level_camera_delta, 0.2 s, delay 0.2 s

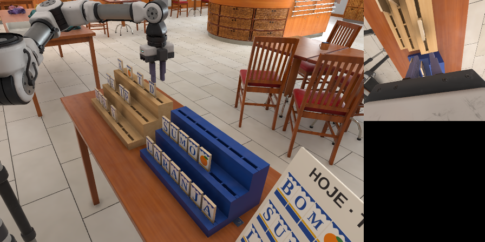R -79 344 852, 0 100 0, 82 0 57, 26. Base. Camera 592, 1 52 85, 100 -2 0

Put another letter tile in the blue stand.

R473515550500500500500
